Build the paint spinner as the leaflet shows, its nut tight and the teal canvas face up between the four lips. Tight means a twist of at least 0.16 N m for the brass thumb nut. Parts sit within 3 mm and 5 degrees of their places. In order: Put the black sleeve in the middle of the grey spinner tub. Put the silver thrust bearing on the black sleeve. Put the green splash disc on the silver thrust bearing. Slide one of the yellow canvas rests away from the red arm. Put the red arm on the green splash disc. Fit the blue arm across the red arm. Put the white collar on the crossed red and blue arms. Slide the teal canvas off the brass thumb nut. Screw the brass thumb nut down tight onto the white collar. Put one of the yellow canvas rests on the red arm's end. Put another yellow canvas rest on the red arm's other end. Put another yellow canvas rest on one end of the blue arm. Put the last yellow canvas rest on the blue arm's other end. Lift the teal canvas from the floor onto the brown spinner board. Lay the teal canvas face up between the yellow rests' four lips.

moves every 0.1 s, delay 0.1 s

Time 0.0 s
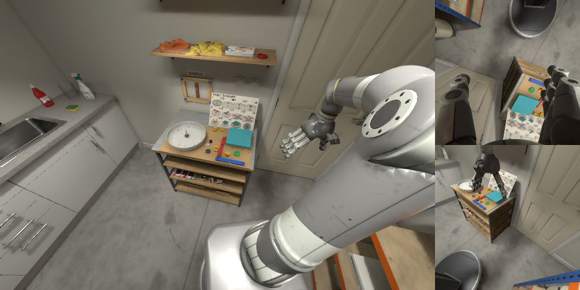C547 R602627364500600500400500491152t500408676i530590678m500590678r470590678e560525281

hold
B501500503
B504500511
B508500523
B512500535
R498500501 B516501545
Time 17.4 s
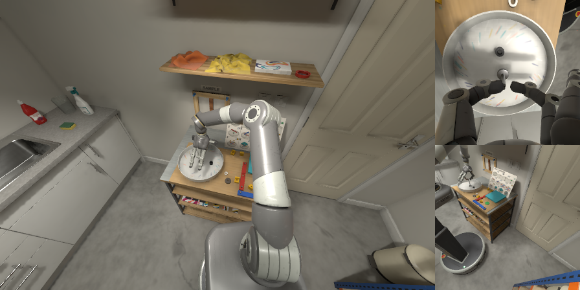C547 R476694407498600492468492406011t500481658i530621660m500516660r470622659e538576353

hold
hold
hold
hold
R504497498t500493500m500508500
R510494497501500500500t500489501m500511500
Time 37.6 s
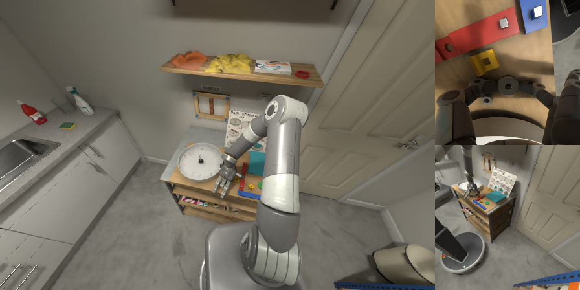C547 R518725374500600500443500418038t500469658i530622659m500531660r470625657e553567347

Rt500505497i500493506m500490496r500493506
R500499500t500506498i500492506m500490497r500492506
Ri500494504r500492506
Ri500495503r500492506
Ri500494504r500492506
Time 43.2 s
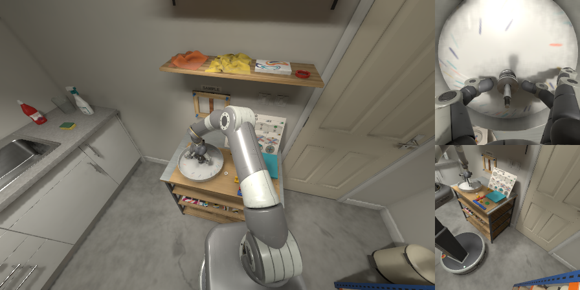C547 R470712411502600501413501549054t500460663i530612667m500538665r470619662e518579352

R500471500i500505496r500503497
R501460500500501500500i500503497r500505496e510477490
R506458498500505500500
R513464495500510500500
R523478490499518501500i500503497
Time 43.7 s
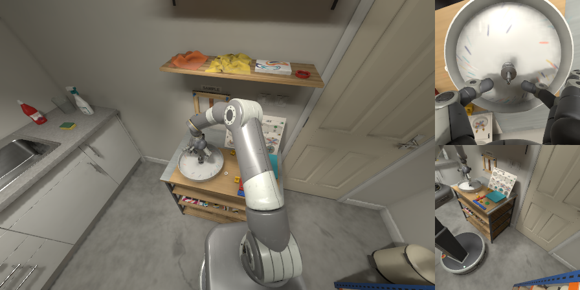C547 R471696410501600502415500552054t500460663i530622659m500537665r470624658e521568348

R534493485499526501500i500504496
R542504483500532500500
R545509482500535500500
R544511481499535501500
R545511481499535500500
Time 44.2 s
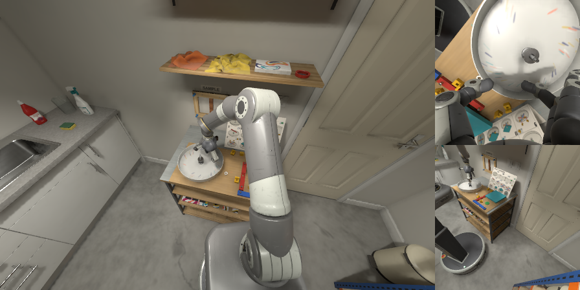C547 R490692402501600501451499587053t500460663i530622659m500537665r470624657e529556340

R546511481500535500500
R546511481500536500500
R545511481500535500500
R545511481500535500500
R545511481500535500500
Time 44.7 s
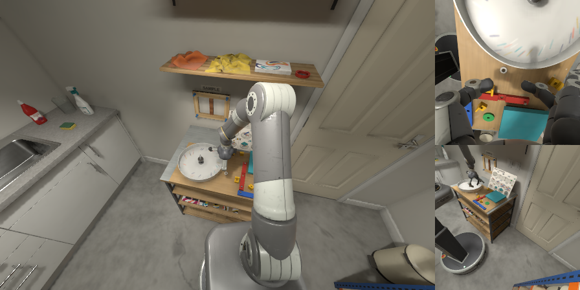C547 R515699392500600501518499598054t500460663i530622659m500537665r470624657e534550335

R545510481500535500500
R545511481500535500500
R546511481500535499500
R545511481500535499500
R545511481500535500500
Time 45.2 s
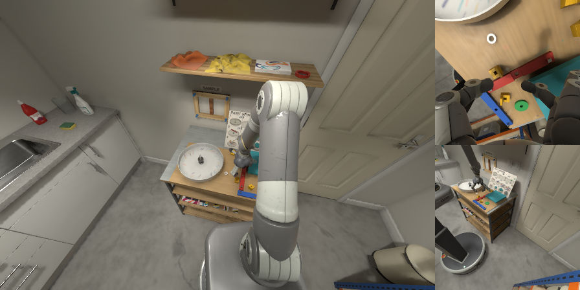C547 R541705381501600501577499564054t500460663i530622659m500537665r470624657e540549333

R545511481500535500500
R545511481500535499500
R543510482500534499500
R539509483500531499500e521505501
R531507487500523499500e517504501
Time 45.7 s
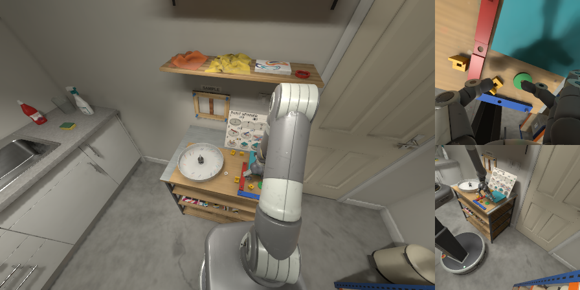C547 R565711371501600500600499501054t500460663i530622659m500537665r470624657e550551335

R521505491500515499500e509504501
R509503496500507499500e503502501
R502501499500502500500e500501500
Re498500500
hold
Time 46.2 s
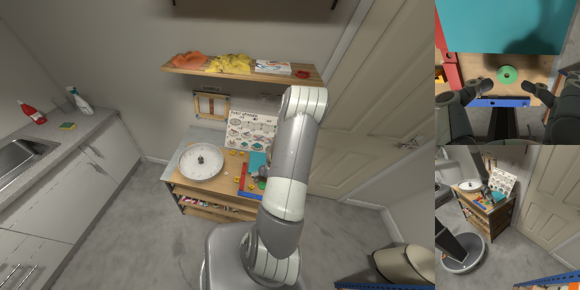C547 R575713367502600499597498475054t500460663i530622659m500537665r470624657e556552335

hold
hold
hold
R500505499500500499500
R499511498
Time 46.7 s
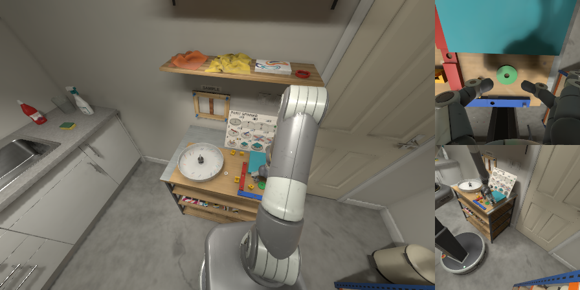C547 R575713367502600500597498475054t500460663i530622659m500537665r470624657e555552335

R499517499
R500520500
R500517500
R500511500
R500505500
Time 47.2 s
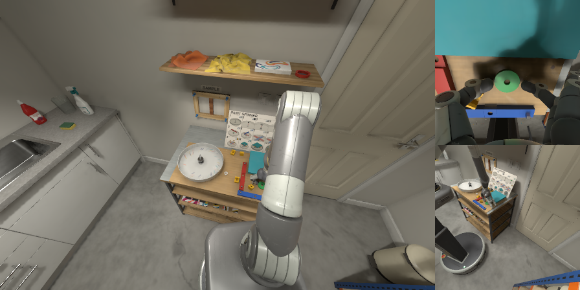C547 R575722366503600499597497475054t500460663i530622659m500537665r470624657e557559340

hold
hold
R500502500t500505495i500503497m500495495
R500503500
Rt500504496
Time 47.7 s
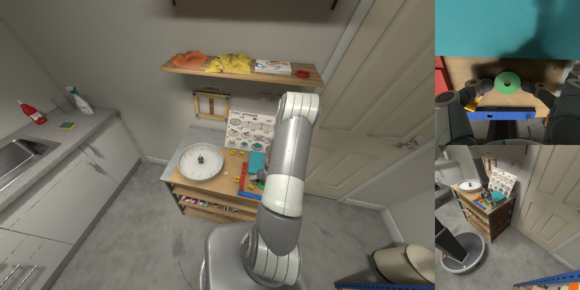C547 R575723366503600500597497475049t500463660i530622660m500535662r470624657e557560341

Rt500498503i500503497m500500501
Rt500500503i500501499m500497501r500496503
Ri500497502r500493506
Rt500503499i500495504m500496498r500493506
R500500500i500496503r500492506
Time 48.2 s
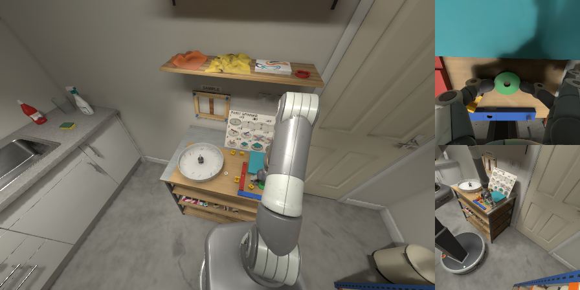C547 R575724366503600500597497475047t500463661i530617664m500533662r470620661e557560341

Ri500499501r500492506
Rt500504496m500495498r500492505
Ri500501499r500493505
Rr500494504
Rt500503499r500494503
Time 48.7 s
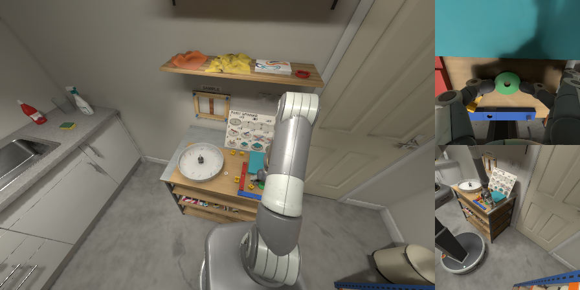C547 R575723366503600500597497475044t500465658i530613667m500532660r470609669e557560341

R500499500i500497502r500496502
R500498500i500495503r500496502
R500498500i500494504m500495498r500493504
R500496500i500494504r500492504
R500491500i500493504r500492504
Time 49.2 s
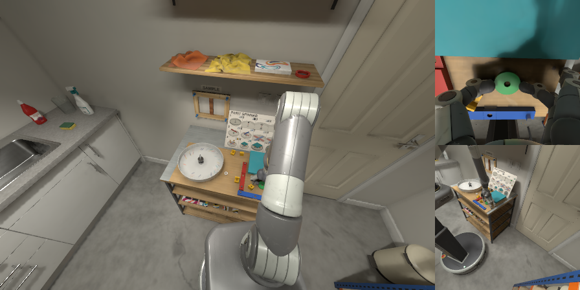C547 R575723366503600499597497475044t500465658i530608670m500532660r470603672e557560341

R499485500
R495480501
R489477504i500497502r500498501
R476482510i500497502r500498501
R464488516
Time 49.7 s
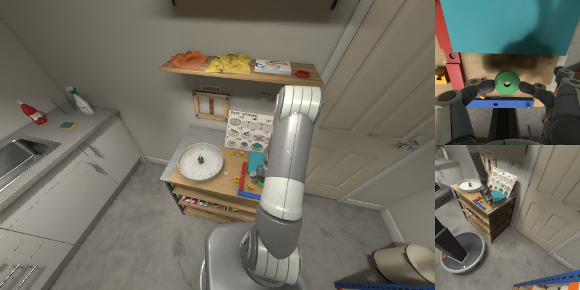C547 R572713368503600500597497475044t500465658i530601674m500532660r470596676e552553336

R457490519i500499500
R454490519e466496499
R454489519e467497498
R454489520i500498500e467498497
R453490520e468500497
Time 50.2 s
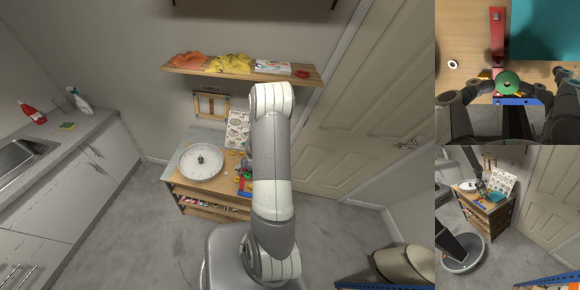C547 R547707378503600500597497475044t500465658i530599675m500532660r470595676e534550335

R453490520i500496501e469501496
R454489519e471502496
R454489519e473503496
R454490520e475504497
R454490520e476506497
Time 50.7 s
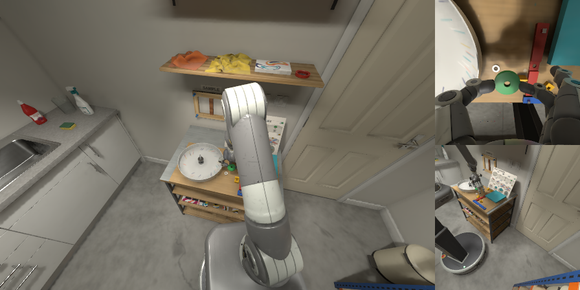C547 R521701389503600499597497475044t500465658i530594676m500532660r470595676e517551333

R454490520e476507498
R454489519e478508498
R454489519e479509499
R454490519e479511500
R454489520e480512501
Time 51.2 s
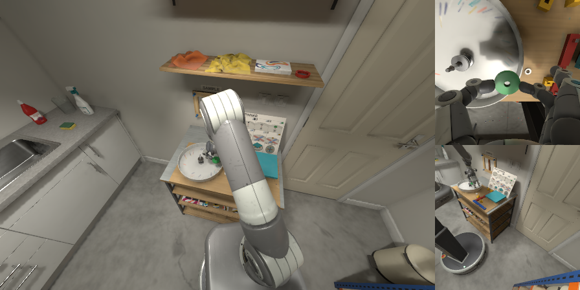C547 R495695400503600499597497475044t500465658i530594676m500532660r470595676e504555331

R454490520e481514502
R456493519e482517504
R462498516e484518505
R474505511e489516506
R487510506e494512506
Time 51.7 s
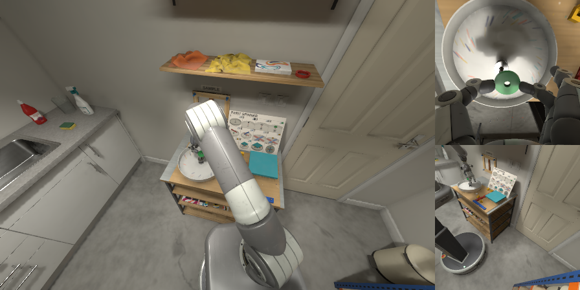C547 R472692409503600499597497475044t500465658i530594676m500532660r470595676e493564333

R496507502
hold
hold
R500500500
hold
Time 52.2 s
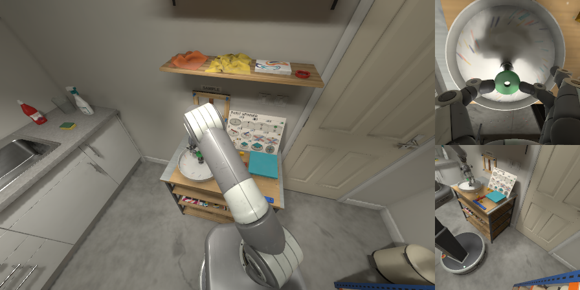C547 R470695410503600500597497475044t500465658i530594676m500532660r470595676e491567334

hold
hold
R501504500499500500500
R501509501498500501500
R501513502
R501515501
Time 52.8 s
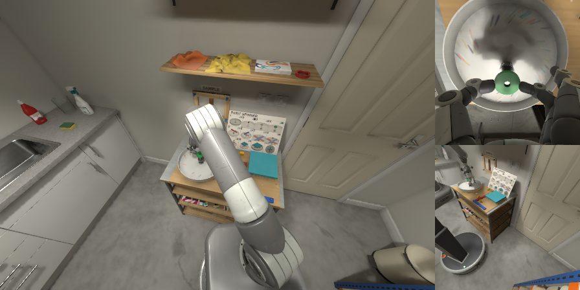C547 R470697411502600498597497475044t500465658i530594676m500532660r470595676e492569336

R501515500500500500500
R500515500
R500514500
R501513500
R501510499t500505499m500493499
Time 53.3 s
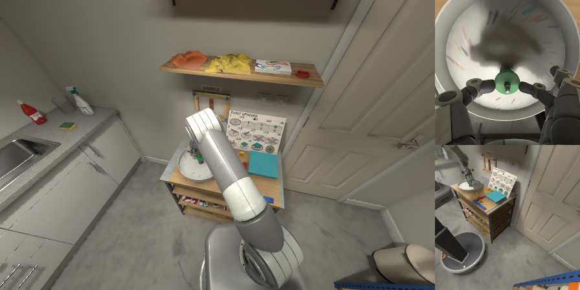C547 R470706411502600497597497475043t500465658i530594676m500532660r470595676e491574339

R500506500
R500503500
Rm500493498
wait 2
Rt500502499m500496499
R500500500t500500499m500499500
R500501500t500498500m500502500
Rt500497500m500503500
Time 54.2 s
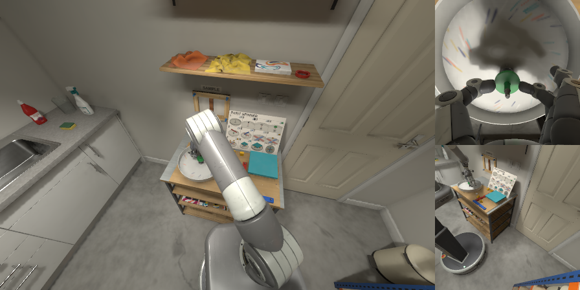C547 R470708411502600498597497475043t500465658i530594676m500531661r470595676e490576340

Rt500496502m500505502
Rt500495504i500509496m500505504r500508496
Rt500497504i500516492r500517491
Ri500521488r500517490
R500499500i500519488r500516489
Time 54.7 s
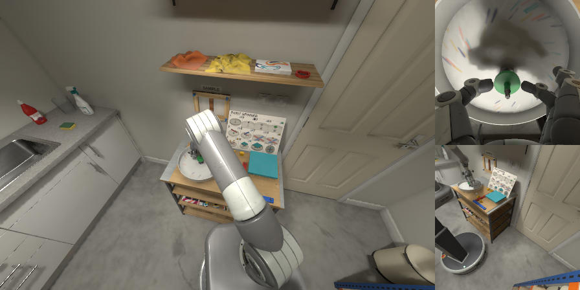C547 R470708411502600498597497475054t500460661i530602672m500537664r470602673e490576340

R500493500t500501500i500514490r500514489
R500485500i500509493r500511491
R501473499500499500500r500507494
R504464498500498499500i500502498r500504497
R511467494500493499500
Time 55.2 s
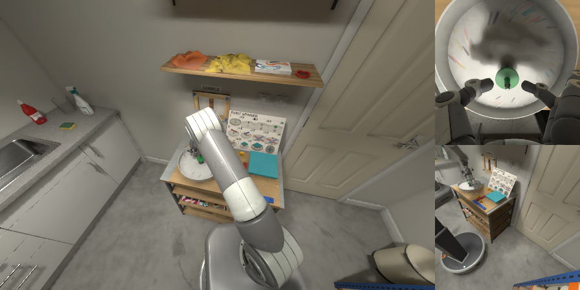C547 R470702411502600498597498476054t500461662i530623659m500538664r470623658e491572337

R518478489499486499500i500502498
R529494484499479498500i500503497
R537507480500474497500
R540514477500471497500
R541515476500470497500i500504496
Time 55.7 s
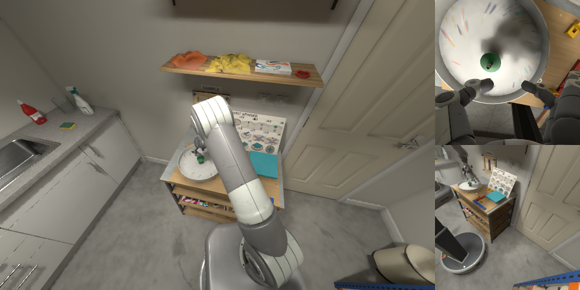C547 R483693404506600499600494507054t500461662i530622659m500538664r470625657e498559332

R542516476501470497500
R542516476502470497500
R541516476502470498500
R542516476501470498500
R543516476502470498500
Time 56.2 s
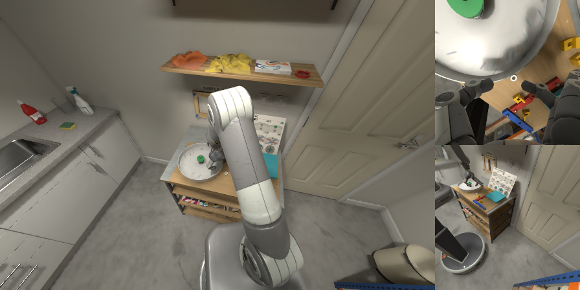C547 R506702391509599507578489561054t500461662i530622659m500538664r470625657e510552331

R543516476502470498500
R541515477502472499500
R538514478502474499500
R528511483502480499500
R518507489501487500500
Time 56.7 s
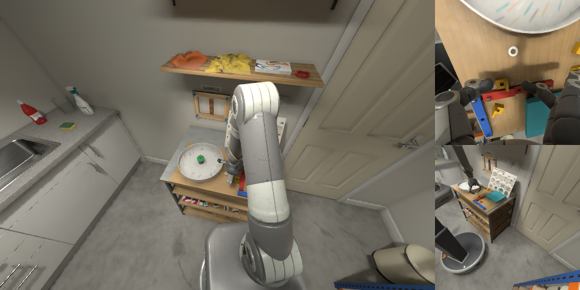C547 R529711378506599515533484593054t500461662i530622659m500538664r470625657e525550333

R509503495500494500500
hold
R500500500
hold
hold
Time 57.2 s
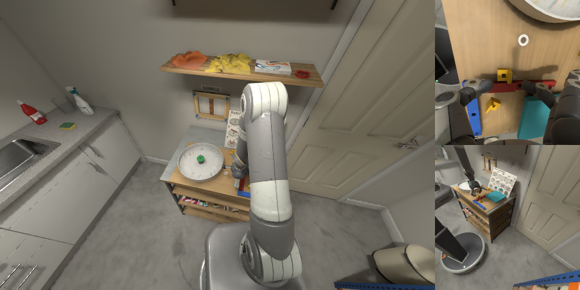C547 R534713375504598517521483596054t500461662i530622659m500538664r470625657e530550334

hold
R500506500t500505496i500503498m500495496
R500512501
R500519501m500495496
R500522500m500496499
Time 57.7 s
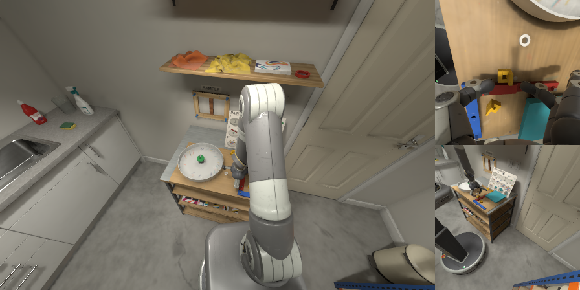C547 R534715376504599517521483596047t500464659i530623658m500534661r470625657e529552337

R500518500
R500511500t500501500
R500505500501500500500t500498502
Rt500502500i500498502m500496499r500498502
Rt500502500i500501500m500500499r500499500
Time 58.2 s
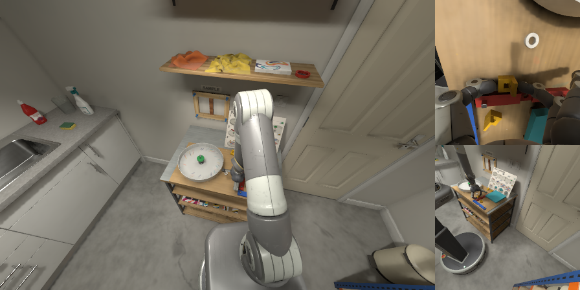C547 R534723376504598517521483596042t500465658i530625657m500530660r470625657e525559342

Rm500501500r500500499
Rr500501499
hold
R500500500t500505500m500496500
R500501500t500508500m500493500
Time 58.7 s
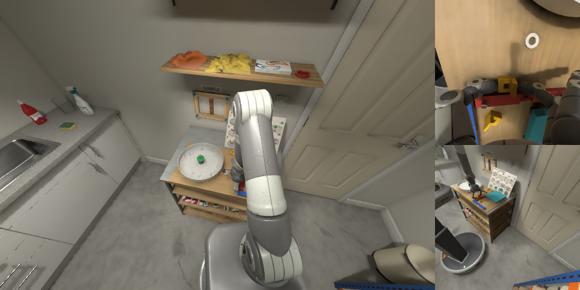C547 R534723376504598517521482596040t500467658i530624658m500530660r470625656e525559342

Rt500502499i500499500m500497499r500498502
Rt500503499i500496503m500495498r500493506
Rt500504498i500492506m500493497r500493506
Ri500493506r500492506
Rt500505498i500495504r500492506
